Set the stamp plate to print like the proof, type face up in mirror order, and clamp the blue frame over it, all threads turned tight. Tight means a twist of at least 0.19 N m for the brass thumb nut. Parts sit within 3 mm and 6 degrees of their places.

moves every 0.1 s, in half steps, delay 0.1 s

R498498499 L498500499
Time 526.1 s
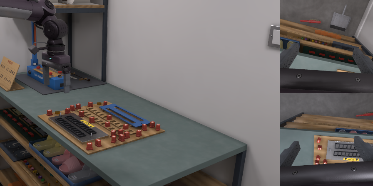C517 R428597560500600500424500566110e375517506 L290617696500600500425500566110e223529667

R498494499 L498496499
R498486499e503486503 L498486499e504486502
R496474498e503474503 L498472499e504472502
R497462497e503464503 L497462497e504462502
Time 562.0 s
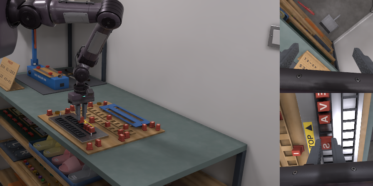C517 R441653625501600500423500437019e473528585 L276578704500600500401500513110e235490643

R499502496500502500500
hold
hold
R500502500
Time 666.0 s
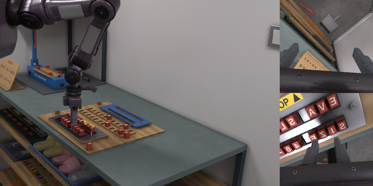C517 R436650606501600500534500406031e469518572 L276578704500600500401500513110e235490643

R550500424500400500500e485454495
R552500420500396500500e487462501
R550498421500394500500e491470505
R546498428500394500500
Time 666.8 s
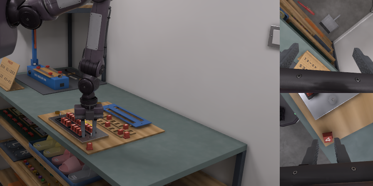C517 R456651575500600500596500528031e466506574 L276578704500600500401500513110e236490643

R497516497
hold
hold
R497514497
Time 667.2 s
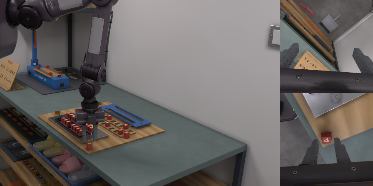C517 R457654574500600500594500533031e468510575 L276578704500600500401500513110e236490643

R499528499
R499528499
R500520500
R499510499
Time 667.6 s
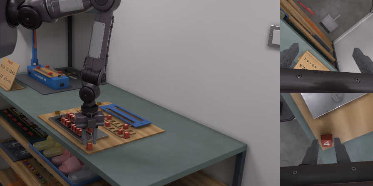C517 R457659574500600500594500533031e470515577 L276578704500600500401500513110e235490643

hold
R497500497
hold
R499498499500500500469
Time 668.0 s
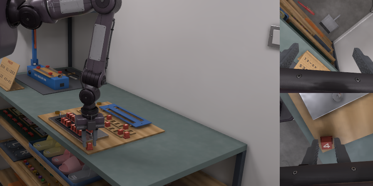C517 R457660574500600500594500533031e470516577 L276578704500600500401500513110e236490643

hold
hold
hold
hold
hold
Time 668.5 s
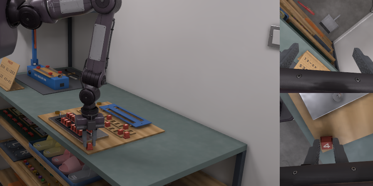C517 R457660574500600500594500533019e470516577 L276578704500600500401500513110e236490643

hold
hold
R499472499
R497446500501504499500e479444479
R491440508501518499500
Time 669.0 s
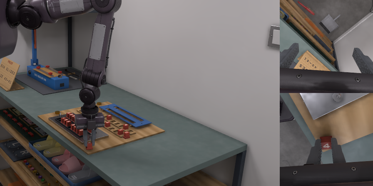C517 R457660574500600500594500533019e469514576 L276578704500600500401500513110e235490643

R482446522500540500500
R469462543500570500500
R456480562500592500500
R447492573501598501500e501516480
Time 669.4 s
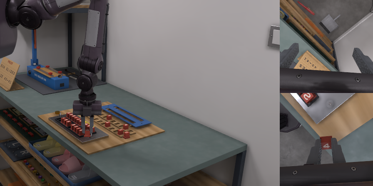C517 R453647580501600501600499501019e464503572 L276578704500600500401500513110e236490643

R446498577501598501500
R447500576499596501500
R447500573499594501500
R449500572500592500500
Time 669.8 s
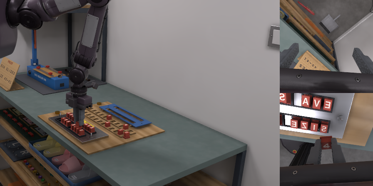C517 R441646597500600500575500433019e466509570 L276578704500600500401500513110e236490643

R450500571500588500500
R452498569500586500500
R452498566501586499500
R450500568500588500500
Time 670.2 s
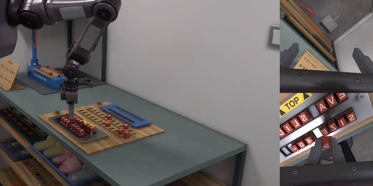C517 R431646613500600500516500401019e471523577 L276578704500600500401500513110e235490643

R452500566500588500500
R456500562500590500500
R460502554500586500500
R471508539500568500500
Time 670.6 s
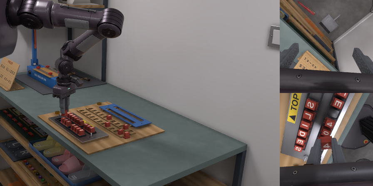C517 R420646629500600500451500413019e474539591 L276578704500600500401500513110e235490643

R480516523500548500500
R491524508500524500500e493520528
R499530499
R501528499
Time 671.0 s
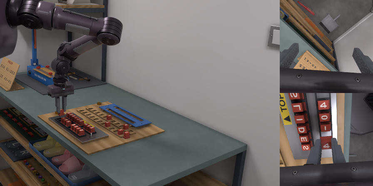C517 R416650635501600499423500437019e472547599 L276578704500600500401500513110e235490643

R499522496
R500512497
hold
hold
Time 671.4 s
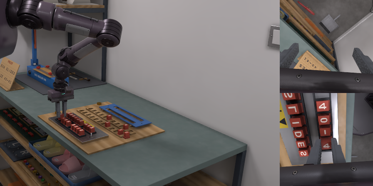C517 R416655635501600500423500437019e472549601 L276578704500600500401500513110e235490643

R500500497500502500500
R500504497
R500506497
R499508499
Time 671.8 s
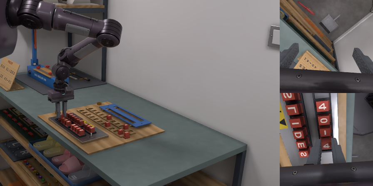C517 R416655635501600500422500437019e472549600 L276578704500600500401500513110e235490643

R499510499
R499510499
hold
hold
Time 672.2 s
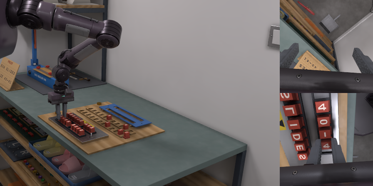C517 R416657635501600500422500437019e472550601 L276578704500600500401500513110e235490643

hold
R499500499500500500512
hold
hold
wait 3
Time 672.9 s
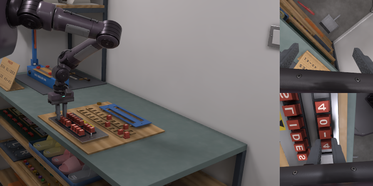C517 R416657635501600499422500437025e472550601 L276578704500600500401500513110e235490643

hold
hold
R501476499
R503454497
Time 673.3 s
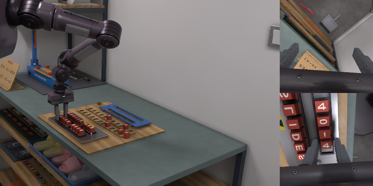C517 R416657635501600499422500437031e471550601 L276578704500600500401500513110e235490643

R513460494
R529480485
R557492477500502500500
R583498467
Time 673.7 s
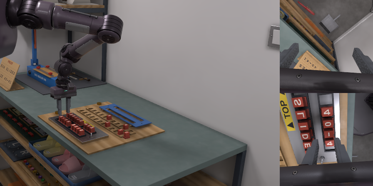C517 R419650634501600499422500437031e473544596 L276578704500600500401500513110e235490643

R602500461500502500500
R609498457
R612498457500502500500
R610500459500504500500
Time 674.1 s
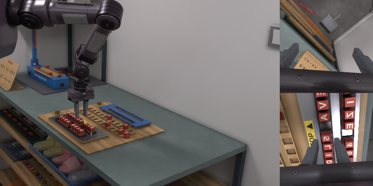C517 R444650624501600499421500439031e473529581 L276578704500600500401500513110e235490643

R609500457e486462457
R610498456503502500500e486470469
R612498457e490476482
R609498457500502500500e494486490
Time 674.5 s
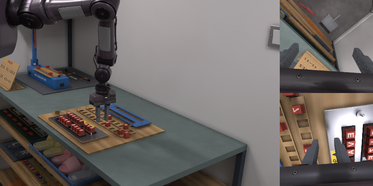C517 R469650615500600500420500440031e469519572 L276578704500600500401500513110e235490643

R602498461e498496494
R589500464499502499500
R564506476
R536512484501502499500
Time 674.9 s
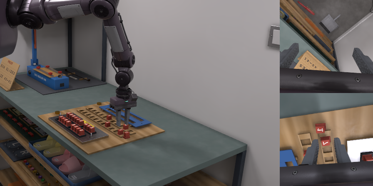C517 R490650607500600499419500441031e469517571 L276578704500600500401500513110e235490643

R515516492
R502518496
R497512497
hold
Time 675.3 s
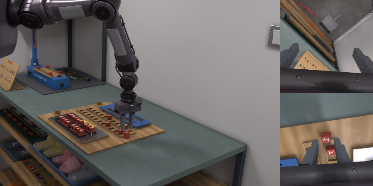C517 R494654606500600500419500442031e470520573 L276578704500600500401500513110e235490643

hold
hold
hold
R497498500
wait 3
R499512499
R499526499499498501500
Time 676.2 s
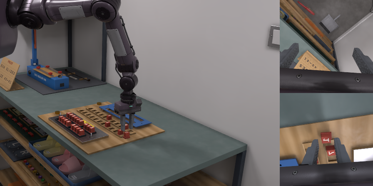C517 R494654606500600500419500442031e470520573 L276578704500600500401500513110e235490643

R499528499
R499522499
hold
hold
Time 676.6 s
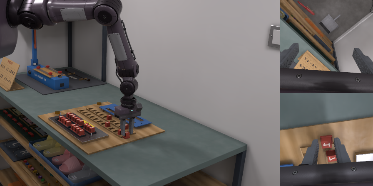C517 R494660606500600499419499441031e471524577 L276578704500600500401500513110e235490643

hold
hold
R497500500500500500469
hold
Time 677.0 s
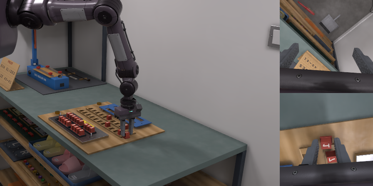C517 R494660606500600499419500441031e471524577 L276578704500600500401500513110e235490643

R499498499
hold
hold
hold
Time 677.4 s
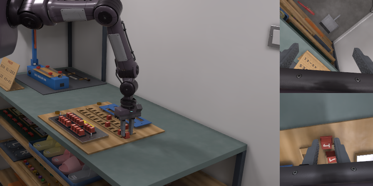C517 R494660606500600499419499441022e471525577 L276578704500600500401500513110e235490643

hold
hold
R499472499
R496444498
